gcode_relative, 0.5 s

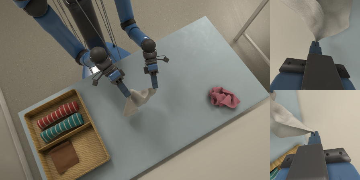R 643 -35 386, 87 16 -46, 46 8 89, 2. L 634 133 232, 84 -28 -47, -44 15 -88, 2. Base. Camera 932 -107 1318, -29 12 -95, 49 87 -4

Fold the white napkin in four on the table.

T1 G91 G1 X0.2 Y14.2 Z24.7 A-0.5 B0.2 C4.1 S0.0
T2 G91 G1 X-1.9 Y-26.4 Z-27.5 A0.0 B0.0 C-5.6 S14.7
